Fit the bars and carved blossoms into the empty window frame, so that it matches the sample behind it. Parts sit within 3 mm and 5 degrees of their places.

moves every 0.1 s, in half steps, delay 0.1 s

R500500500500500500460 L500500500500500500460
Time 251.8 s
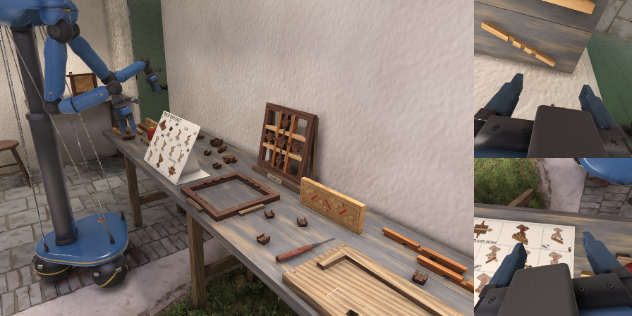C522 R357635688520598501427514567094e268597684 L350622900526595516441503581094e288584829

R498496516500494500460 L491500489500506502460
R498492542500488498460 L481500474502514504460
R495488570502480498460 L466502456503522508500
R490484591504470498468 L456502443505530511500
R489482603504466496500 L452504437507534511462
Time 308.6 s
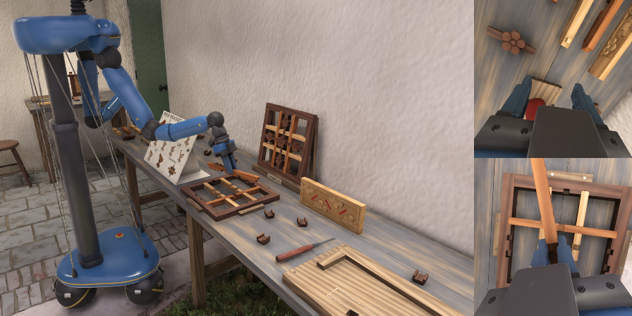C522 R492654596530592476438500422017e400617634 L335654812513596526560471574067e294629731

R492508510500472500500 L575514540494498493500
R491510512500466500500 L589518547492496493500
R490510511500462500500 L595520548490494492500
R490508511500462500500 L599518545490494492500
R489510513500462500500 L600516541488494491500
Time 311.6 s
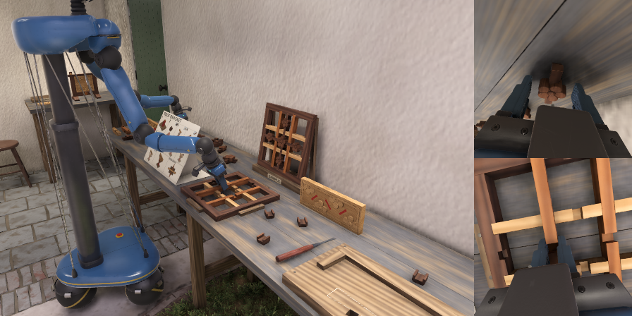C522 R481678607531593521555500417018e391620631 L410680832535593485539500592067e337607783

R494504498 L500500500500500500460
R496504499 L500500500500500500460
R498506499 L500500500500500500490
R500510500 L498500499500500500490
R500512500 L498500499500500500490
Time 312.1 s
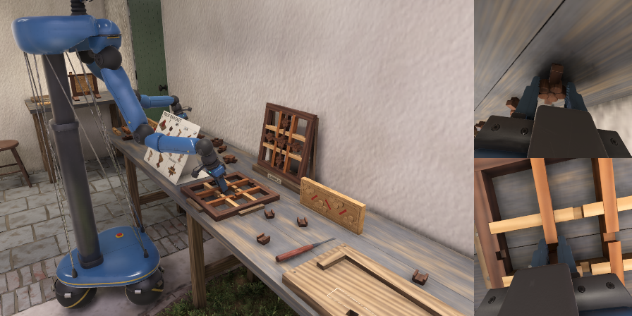C522 R481679607531593521555500417018e391620631 L410680832535593485539500592042e338607783

hold
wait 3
R500502500501500498510
hold
hold
hold
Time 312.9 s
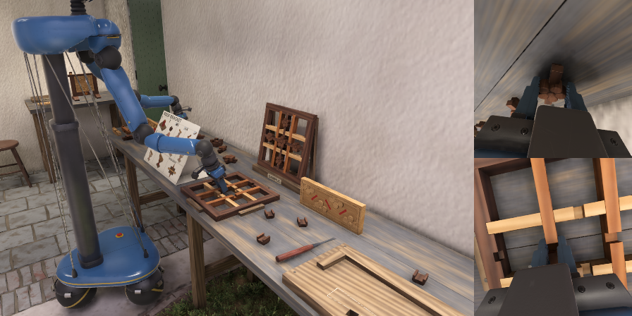C522 R481680607532592521555500417018e391620631 L410680832535593485539500592042e338607783

hold
hold
R500484500 L500488500
R500458500 L500468500
R492432499498500499500 L503446491504500501500
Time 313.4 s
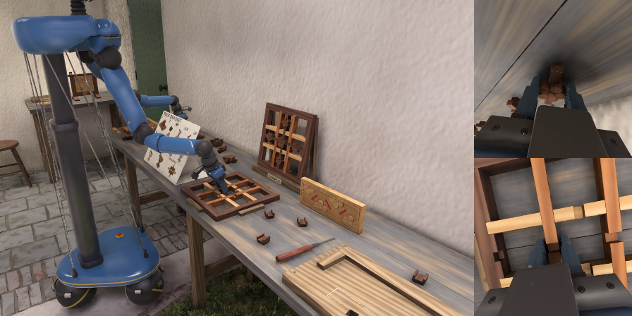C522 R481680607532592521555500417028e391621631 L410679832535593485539500592042e337607782

R477414498494500500500 L507432475510500502500
R456412497486500497538 L513438454516500502500
R434424495481500495500 L518462432523500502500
R419436494474500495500 L525482420527502501500
R411442493470502493500 L526494416529500502500
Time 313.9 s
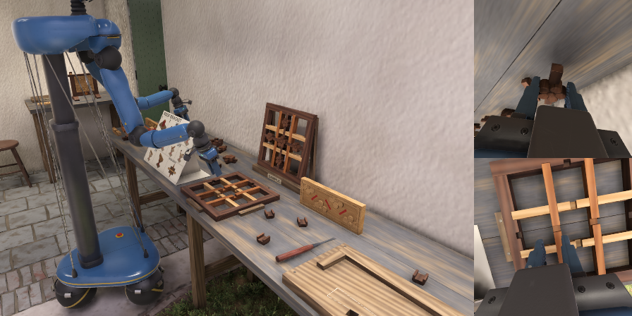C522 R472659607534593512555490417034e383624634 L413665822534594497539489591042e334615771

R409446492470502493500 L523498425525500503500
R407446492470502493500 L517498442521500501500
R415452493472502494500 L511498464513500500500
R429460495478502496500 L505500485504500499500
R455474496486502497500
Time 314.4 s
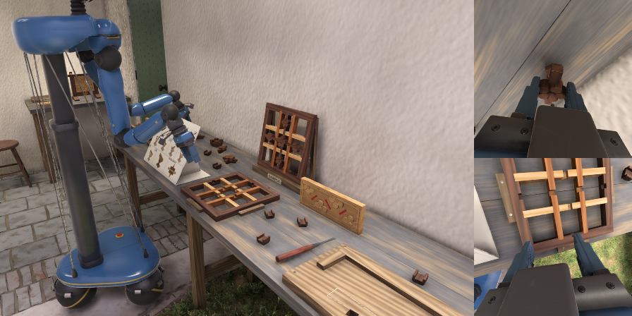C522 R448643605541590486552465422066e362629645 L418664805532593517540471587042e330621756

R482490498 L500502500
hold
hold
hold
hold
